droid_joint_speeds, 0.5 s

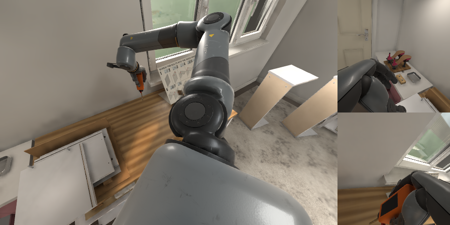R joints 78 103 -89 96 -115 72 -85, 513 -536 1063, 5 -1 -100, 25 -97 3, 34, tips 3 22 121, 26 70 125, 6 77 125, -14 68 121. L joints 74 93 -68 138 -136 65 -38, 522 168 1137, 52 -48 -71, -68 -74 0, 49, tips 17 -14 124, 27 -80 125, 6 -80 125, -16 -81 121. Torso joints 730. Base. Head -64 49. Camera 84 -71 1486, 28 -59 -76, -90 -43 0

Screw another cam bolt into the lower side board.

[-0.17, 0.46, -0.05, 0.06, 0.08, -0.15, -0.04, 0.80, 0.000, 0.000, 0.000, 0.000, 0.000, 0.000, 0.000, 0.000, 0.000, 0.000, 0.000, 0.000, 0.00, 0.00, 0.00, 0.00, 0.00, 0.00, 0.00, 0.49, 0.000, 0.000, 0.000, 0.000, 0.000, 0.000, 0.000, 0.000, 0.000, 0.000, 0.000, 0.000, 0.000, 0.000, 0.000, 0.000, 0.00, 0.00]
